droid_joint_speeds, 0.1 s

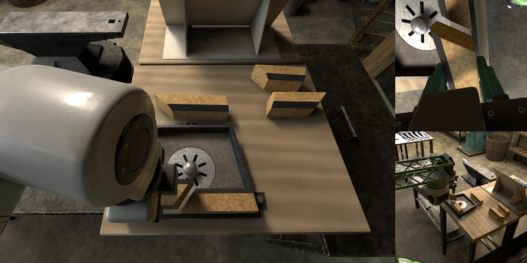R joints -111 83 86 121 -85 -97 74, 553 280 992, 1 1 -100, -99 -11 -1, 48. Torso joints 421. Base. Head 6 62. Camera 506 202 1322, 47 5 -88, 11 -99 0

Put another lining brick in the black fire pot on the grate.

[-0.02, -0.02, 0.02, 0.00, 0.02, 0.01, 0.02, 0.60, -0.001, 0.000, 0.000, 0.00, 0.00, 0.00]
